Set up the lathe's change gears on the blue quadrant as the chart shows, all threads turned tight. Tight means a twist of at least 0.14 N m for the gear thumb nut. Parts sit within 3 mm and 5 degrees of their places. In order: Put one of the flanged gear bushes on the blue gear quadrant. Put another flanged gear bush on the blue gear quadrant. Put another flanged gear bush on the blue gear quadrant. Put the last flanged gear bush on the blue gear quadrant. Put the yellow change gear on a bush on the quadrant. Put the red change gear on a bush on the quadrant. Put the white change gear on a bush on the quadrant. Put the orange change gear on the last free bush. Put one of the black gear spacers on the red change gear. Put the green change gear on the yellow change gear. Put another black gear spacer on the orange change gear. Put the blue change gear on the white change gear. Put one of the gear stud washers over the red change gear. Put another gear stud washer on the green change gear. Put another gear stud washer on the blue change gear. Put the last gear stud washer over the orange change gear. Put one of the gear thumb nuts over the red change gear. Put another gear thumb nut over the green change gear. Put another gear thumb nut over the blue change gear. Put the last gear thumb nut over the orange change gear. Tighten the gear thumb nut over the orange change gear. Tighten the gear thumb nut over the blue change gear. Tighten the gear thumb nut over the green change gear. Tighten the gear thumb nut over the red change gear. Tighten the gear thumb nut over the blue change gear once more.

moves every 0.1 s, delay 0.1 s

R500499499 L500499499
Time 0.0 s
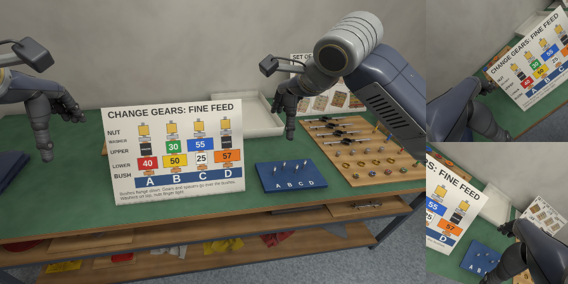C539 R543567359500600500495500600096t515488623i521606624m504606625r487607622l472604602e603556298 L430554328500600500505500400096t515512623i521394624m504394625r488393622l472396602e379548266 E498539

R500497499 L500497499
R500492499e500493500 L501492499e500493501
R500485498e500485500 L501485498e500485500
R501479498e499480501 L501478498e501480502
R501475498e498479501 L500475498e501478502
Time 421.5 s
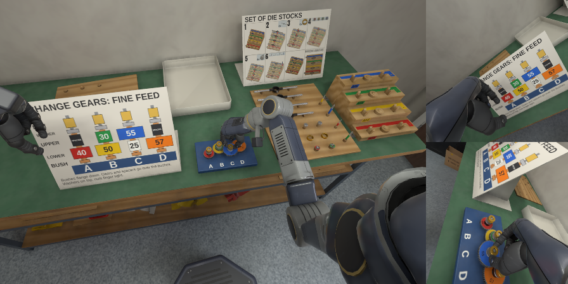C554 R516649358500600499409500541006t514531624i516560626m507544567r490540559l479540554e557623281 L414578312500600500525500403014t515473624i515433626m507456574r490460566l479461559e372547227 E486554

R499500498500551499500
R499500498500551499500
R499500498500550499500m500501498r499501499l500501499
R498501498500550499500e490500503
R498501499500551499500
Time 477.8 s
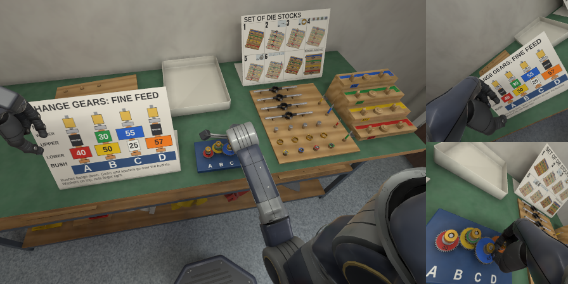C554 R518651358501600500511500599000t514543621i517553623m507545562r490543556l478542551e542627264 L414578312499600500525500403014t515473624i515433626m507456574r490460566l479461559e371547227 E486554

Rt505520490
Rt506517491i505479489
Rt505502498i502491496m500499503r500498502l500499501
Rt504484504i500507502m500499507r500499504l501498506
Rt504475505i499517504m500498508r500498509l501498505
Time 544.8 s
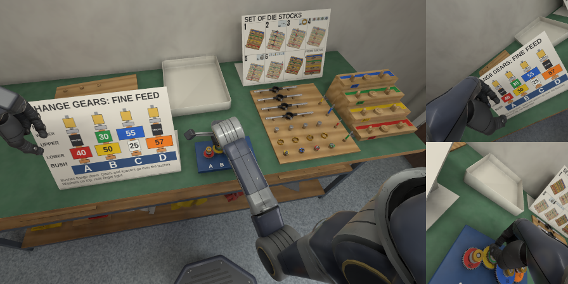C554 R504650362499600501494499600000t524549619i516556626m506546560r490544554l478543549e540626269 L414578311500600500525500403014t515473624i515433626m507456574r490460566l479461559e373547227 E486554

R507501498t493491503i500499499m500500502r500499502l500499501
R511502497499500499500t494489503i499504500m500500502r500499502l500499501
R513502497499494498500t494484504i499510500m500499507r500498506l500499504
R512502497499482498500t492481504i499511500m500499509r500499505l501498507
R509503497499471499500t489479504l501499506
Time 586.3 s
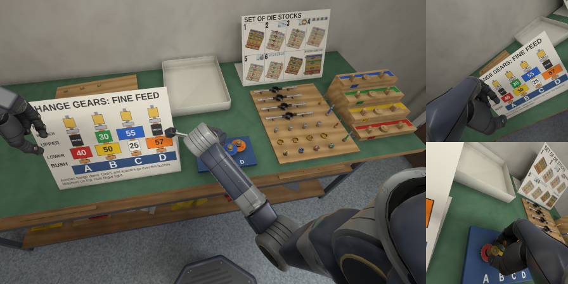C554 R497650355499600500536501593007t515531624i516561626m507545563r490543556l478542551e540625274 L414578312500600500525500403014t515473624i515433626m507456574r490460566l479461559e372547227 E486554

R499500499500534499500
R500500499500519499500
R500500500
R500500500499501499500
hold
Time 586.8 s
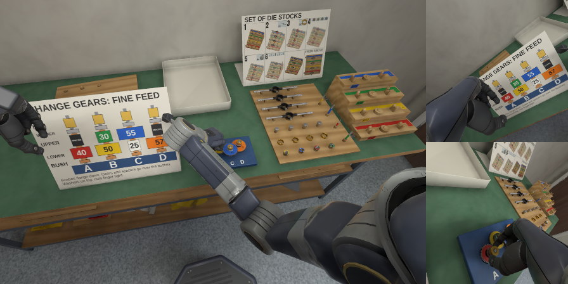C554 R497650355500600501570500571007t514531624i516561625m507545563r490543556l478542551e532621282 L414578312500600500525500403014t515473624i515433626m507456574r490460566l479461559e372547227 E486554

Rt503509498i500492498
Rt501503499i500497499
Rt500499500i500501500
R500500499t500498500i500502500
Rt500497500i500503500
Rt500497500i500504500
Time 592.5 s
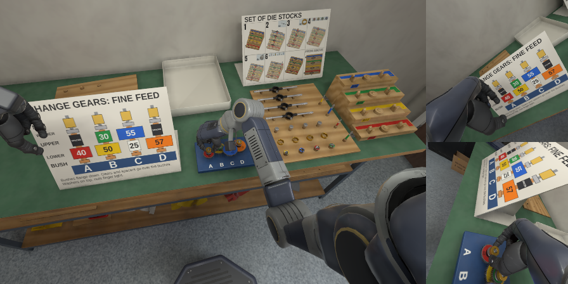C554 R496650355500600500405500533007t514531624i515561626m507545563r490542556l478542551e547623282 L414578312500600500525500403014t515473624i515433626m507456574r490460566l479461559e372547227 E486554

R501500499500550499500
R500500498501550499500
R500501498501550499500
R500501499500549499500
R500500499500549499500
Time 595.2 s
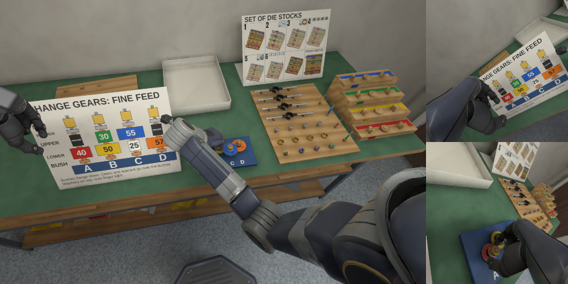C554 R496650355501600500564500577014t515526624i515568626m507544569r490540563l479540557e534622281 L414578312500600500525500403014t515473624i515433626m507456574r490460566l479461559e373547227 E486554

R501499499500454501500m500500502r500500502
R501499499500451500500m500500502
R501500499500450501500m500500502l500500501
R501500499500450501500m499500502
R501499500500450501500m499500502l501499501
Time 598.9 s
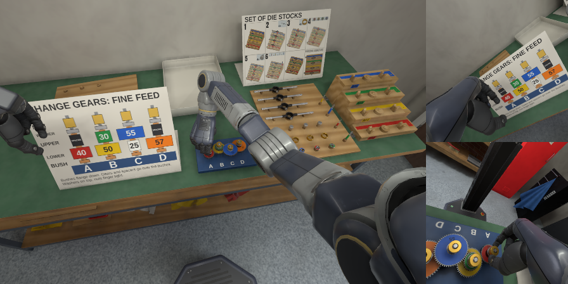C554 R496650354501600500470500405006t515531624i517560625m506544569r491540561l479539555e536597317 L414578312500600500525500403014t515473624i515433626m507456574r490460566l479461559e373547227 E486554

R501499499500551500500
R501500499500552500500i501486495m500500497r499501497l500500498e518532466
R501500499500551500500
R501499499500551500500t504515496m500500497l500501499
R501500499500551500500
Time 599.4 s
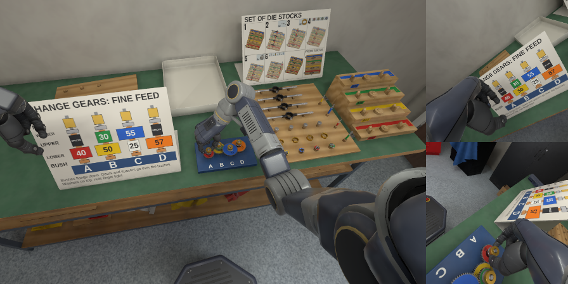C554 R496650354501600500405501470006t514531624i516560625m506544565r490541557l479540552e546614300 L414578312500600500525500403014t515473624i515433626m507456574r490460566l479461559e372547227 E486554

R501500499501551500500m500501498r500501499l500501499
R501500499501551499500
R501500499500551499500
R501500499500551500500r500501499l500501499
R501500498501551500500
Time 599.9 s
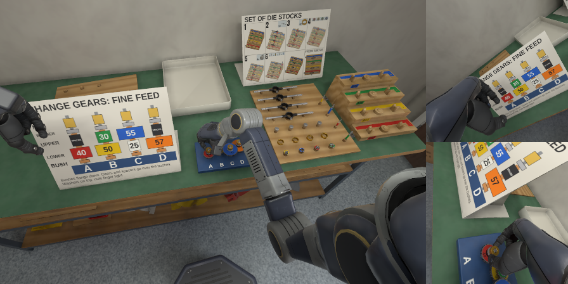C554 R496650355500600499421501562006t516532624i516561625m506545563r490542556l478541551e547625277 L414578312500600500525500403014t515473624i515433626m507456574r490460566l479461559e372547227 E486554

R500500498501550499500
R500500498500549499500
R500501499500550499500
R500501499500550499500
R500500499500544498500
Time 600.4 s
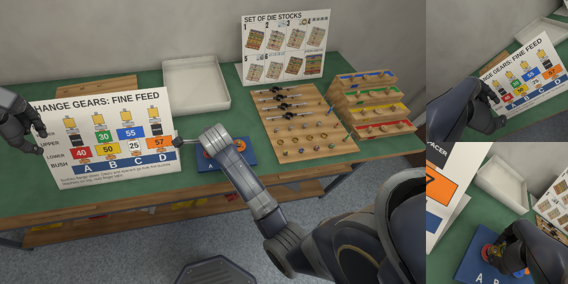C554 R496650355499600500504500600006t516532624i515561625m506545563r490543556l478542551e545626271 L414578312500600500525500403014t515473624i515433626m507456574r490460566l479461559e372547227 E486554

R500500499500537498500
R500500499500531499500
R500500499500526499500
R500499499500521499500
R500499499499516500500
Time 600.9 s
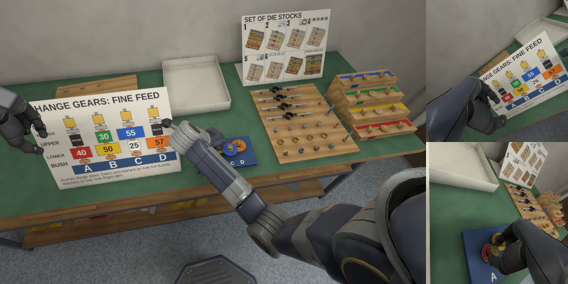C554 R497650355500600501561499579006t516532624i515561625m506545563r490543556l478542551e535623280 L414578312500600500525500403014t515473624i515433626m507456574r490460566l479461559e372547227 E486554

R500500499499510500500
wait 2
Rt502511496i502488496
Rt501504499i501495499
Rt500499500i500501500
Rt500498500i500502500
Rt500497500i499503500
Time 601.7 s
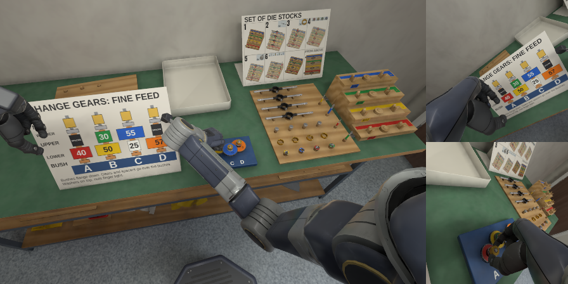C554 R496650355500600500570500571008t515531624i516562626m506545563r490543556l478542551e532621283 L414578312500600500525500403014t515473624i515433626m507456574r490460566l479461559e372547227 E486554

Rt500496500i500503500
hold
Rm500500502r500499502l500499501
R502499500500498500500m500499507r500498506l501497503
R502499500500488500500m500497505r500499505l500499504
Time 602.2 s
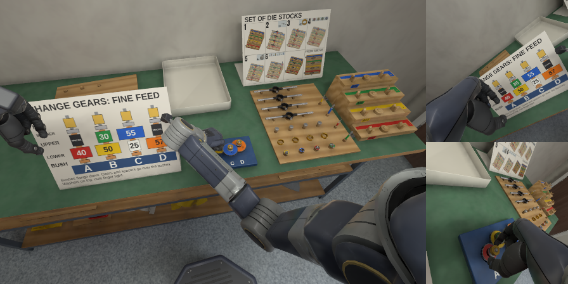C554 R496650354500600500570500571014t515527624i515566626m506545563r490542556l478542551e532621283 L414578312500600500525500403014t515473624i515433626m507456574r490460566l479461559e372547227 E486554

R502500499500474500500m500500505r500499503l500499503
R502500499500461501500m500501504r500500502l501499505
R502500500500451501500i499500500m500501505r500500502
R501500499500448501500m500499503r500500502l501500504
R501499499500448501500m500500502r500500502
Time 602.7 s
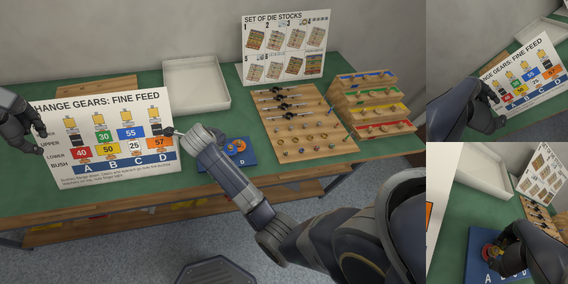C554 R497650355501600499522501598014t515527624i515567626m506544572r490541562l479539558e542625274 L414578312500600500525500403014t515473624i515433626m507456574r490460566l479461559e372547227 E486554

R501499500501449501500r500500502
R501499500501450501500m500501501r500500502
R501499500500455501500
R501499500500462501500m500500501e505497518
R501499499500474501500
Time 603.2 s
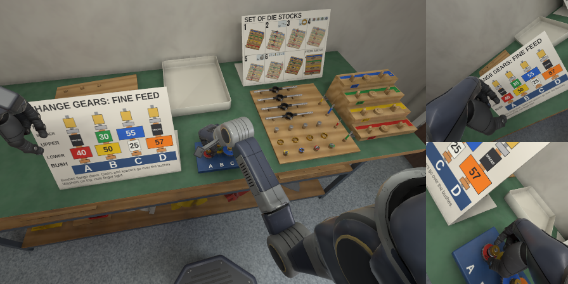C554 R496650355501600500435501576014t515527624i515567626m506544574r490541565l479539560e547626272 L414578312500600500525500403014t515473624i515433626m507456574r490460566l479461559e372547227 E486554

R502499499500489501500
hold
hold
hold
hold
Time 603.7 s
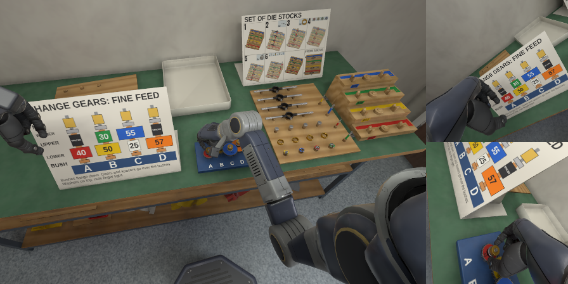C554 R496650355500600500419500559014t515527624i515567626m506543574r490541566l479539560e548625275 L414578312500600500525500403014t515473624i515433626m507456574r490460566l479461559e372547227 E486554

hold
hold
R501500500
hold
R501500499
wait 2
Ri500498500
Rt500504501i501494500
Ri501494500
Rt500505500i501493500
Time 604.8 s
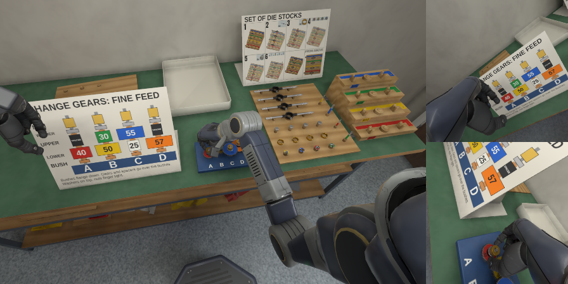C554 R496650355500600500419500559012t515527624i515565626m506543574r490541566l479539560e548625275 L414578312500600500525500403014t515473624i515433626m507456574r490460566l479461559e372547227 E486554

Rt500506499i500498499
Rt500502499i500496499
Rt501509498i502489497m500500499r500500499l500500499
Rt501516495i503481494m500500497r500500497l500500497
Rt502521493i504477491
Rm500500497r500500497l501500497
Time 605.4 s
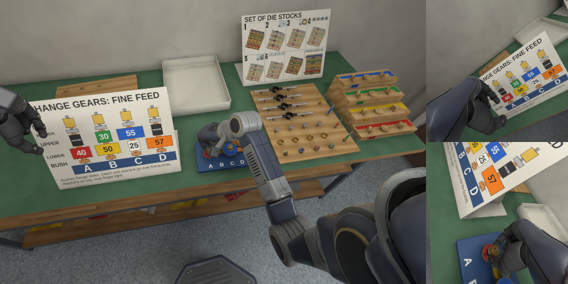C554 R496650355500600500419500559006t515532624i516562626m506544573r490541564l479539558e548625275 L414578312500600500525500403014t515473624i515433626m507456574r490460566l479461559e372547227 E486554

Rm500500497r500500497
Rm500500497l501501498
Rm500500497r500500497l500500498
R501499499500508500500
R501499499500521500500m500500497r500501497l500500498
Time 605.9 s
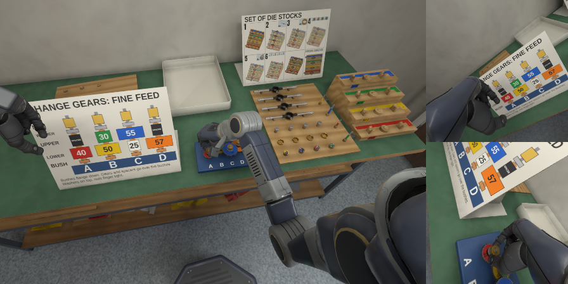C554 R496650355500600500419500559005t515532624i517561626m506544568r490540560l479540555e548625275 L414578312500600500525500403014t515473624i515433626m507456574r490460566l479461559e372547227 E486554

R501499498500529500500
R501499498500532500500t504520493i502479492m500500497l500501498
R501499499500532500500t506520493m500500497r499501499
R501499499500532499500
R501499499500532499500t507520493m500501498r499501499l500501499
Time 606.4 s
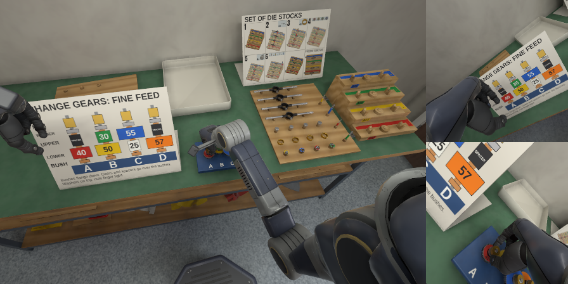C554 R496650354500600500458500591005t512532624i515561626m507544564r490542557l479540552e547626269 L414578312500600500525500403014t515473624i515433626m507456574r490460566l479461559e372547227 E486554

R501499499501532500500
R501499500501532500500
R501499500500532499500
R501499500500532500500
R501499499500532500500
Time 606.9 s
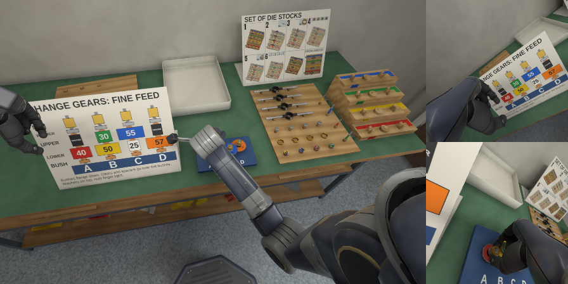C554 R496650355500600500517500599006t512532624i515561626m507545562r490542556l478541551e543625274 L414578312500600500525500403014t515473624i515433626m507456574r490460566l479461559e372547227 E486554

R502499499500524500500
R501499499500511500500t510521493r500501500
hold
hold
Rt510520493i503481493
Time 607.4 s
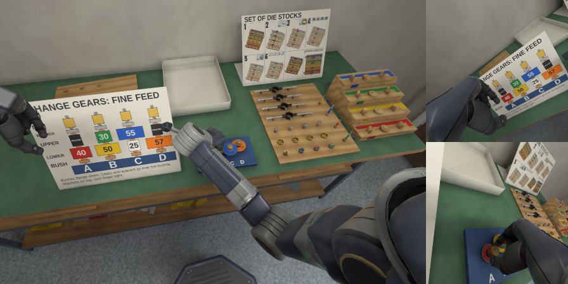C554 R496650355501600500549499587005t511532624i515560626m507545562r490543556l478541551e538623279 L414578312500600500525500403014t515473624i515433626m507456574r490460566l479461559e372547227 E486554

Rt505510497i502491497
Rt499500500i500501500
Rt500498500i500502500
Rt501497500i499502500
Rt501496500i499503500
Rt502495500i500505499m500499503r500498502l500499501
Rt503497500m500499504r500498504l500499503
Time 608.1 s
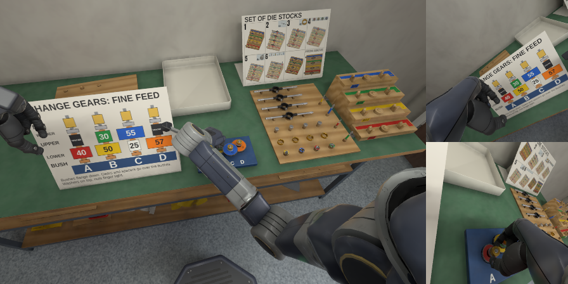C554 R496650355500600500548499588011t511529624i515564626m507545562r490543556l478541551e538623279 L414578312500600500525500403014t515473624i515433626m507456574r490460566l479461559e372547227 E486554

Rt503499500i500502500m500499508r500497504l501497504
Rr500499506l501499505
Rm500500505
R502499499500492500500m500500504r500501503l500500502
R502500499500478500500m500500502r500500502l500500502
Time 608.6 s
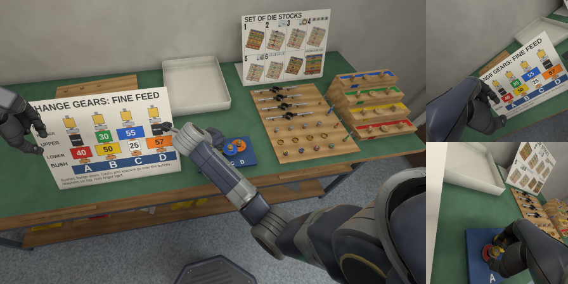C554 R496650355500600500548500588015t514526624i515568626m507543571r490540563l479539557e538623279 L414578312500600500525500403014t515473624i515433626m507456574r490460566l479461559e372547227 E486554

R502500499499467500500m499500502r500500502
R502499499500461501500l501500502
R501499499500459501500
R501500498500459501500
R501500499500458501500
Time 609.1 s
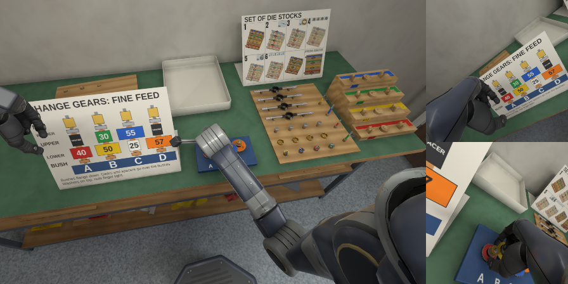C554 R496650355500600500490501600015t514526624i515568626m506543574r490540566l479539559e545626271 L414578312500600500525500403014t515473624i515433626m507456574r490460566l479461559e372547227 E486554

R501499499500458500500
R502499499501460500500
R502499499500464501500
R501499500500475501500
R501499499500489501500
